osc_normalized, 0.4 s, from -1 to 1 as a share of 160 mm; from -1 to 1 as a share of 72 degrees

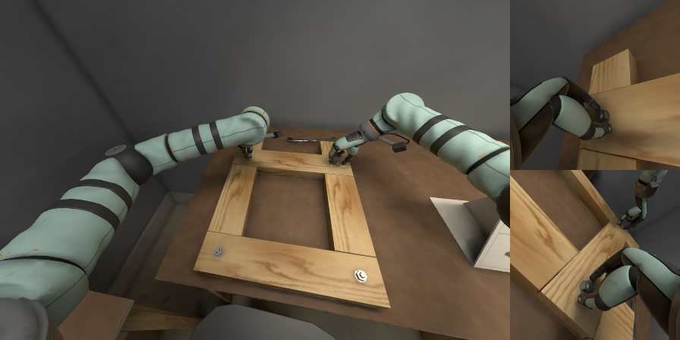R 617 -163 51, 1 1 -100, -7 100 1, 15, tips 13 20 105, 12 58 106, 6 37 62. L 607 148 50, 1 -1 -100, -79 -61 0, 15, tips 13 -20 105, 13 -58 105, 5 -37 62. Base. Camera 172 17 460, 66 16 -74, 19 -98 -4

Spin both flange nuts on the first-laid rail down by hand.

[0.000, 0.000, 0.000, 0.000, 0.000, 0.000, 1.00, 0.004, 0.038, 0.001, 0.009, -0.052, 0.001, 0.000, 0.000, 0.000, 0.000, 0.000, 0.000, 0.000, 0.000, 0.000, 0.90, 0.000, -0.047, 0.001, 0.001, 0.040, 0.001, 0.000, 0.000, 0.000, 0.000, 0.000, 0.000]
